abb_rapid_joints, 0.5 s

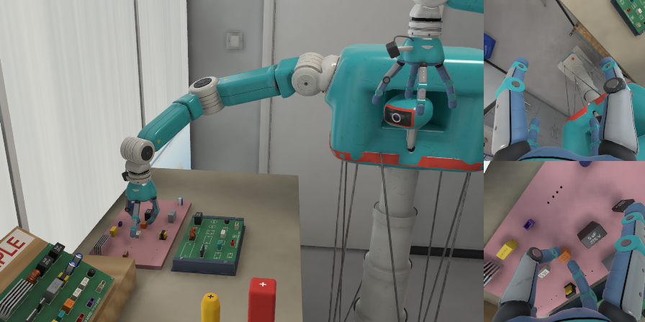R joints -19 74 2 74 -101 72 62, 214 -715 887, -4 0 -100, -9 100 0, 18, tips 0 -16 124, 96 0 108, 0 16 124, -93 0 111. L joints 118 22 -69 81 -63 98 -2, 349 -56 1304, 0 0 -100, 0 -100 0, 126, tips 0 73 123, 73 0 123, 0 -73 123, -73 0 123. Torso joints 570. Base. Camera 1305 -225 1512, -92 -17 -35, -19 98 2
T_ROB_R: MoveAbsJ [-19.3,74.0,1.9,73.8,-100.6,71.6,61.9], vmax, fine, tool0;
T_ROB_R: g_MoveTo 18.4;
T_ROB_R: Set_thumb [0.0,-15.5,123.6];
T_ROB_R: Set_index [96.2,0.0,108.5];
T_ROB_R: Set_middle [0.0,16.2,123.7];
T_ROB_R: Set_ring [-93.0,0.0,111.4];
T_ROB_L: MoveAbsJ [117.9,21.8,-68.7,80.6,-63.0,98.1,-2.4], vmax, fine, tool0;
T_ROB_L: g_MoveTo 126.1;
T_ROB_L: Set_thumb [0.0,72.7,123.1];
T_ROB_L: Set_index [72.8,0.0,123.1];
T_ROB_L: Set_middle [0.0,-72.8,123.1];
T_ROB_L: Set_ring [-72.8,0.0,123.1];
Set_torso [570.4];
Set_base [0.0,0.0,0.0];

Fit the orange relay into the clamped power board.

T_ROB_R: MoveAbsJ [-18.5,73.2,1.0,72.8,-101.1,71.2,61.8], vmax, fine, tool0;
T_ROB_R: g_MoveTo 0.0;
T_ROB_R: Set_thumb [0.0,-9.2,121.9];
T_ROB_R: Set_index [91.2,0.0,112.5];
T_ROB_R: Set_middle [0.0,7.3,121.1];
T_ROB_R: Set_ring [-93.7,0.0,110.7];
Set_base [0.1,0.0,0.0];
